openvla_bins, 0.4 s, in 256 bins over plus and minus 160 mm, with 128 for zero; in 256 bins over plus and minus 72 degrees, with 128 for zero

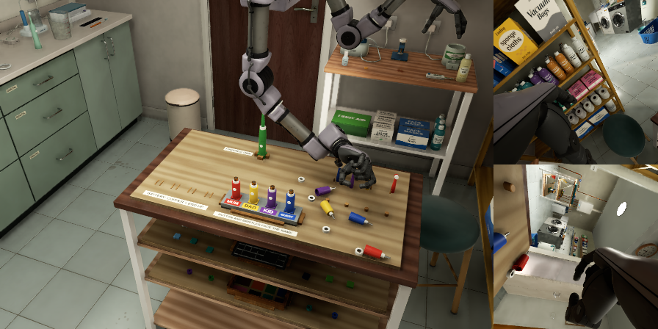R 316 65 1247, -33 75 -57, 87 1 -49, 11, tips 16 28 108, 23 65 109, 5 43 74, -11 40 66, -27 38 59. L 695 -470 1514, 0 82 58, -91 -24 34, 96, tips 15 12 123, 26 -105 124, 5 -106 125, -16 -106 122, -40 -102 103. Base. Camera 953, 0 -82 -58

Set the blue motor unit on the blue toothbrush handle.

128 128 128 128 128 128 30 128 128 128 128 128 128 128 128 128 128 128 128 128 128 128 128 128 128 128 128 128 255 128 128 128 128 128 128 128 128 128 128 128 128 128 128 128 147 115 137
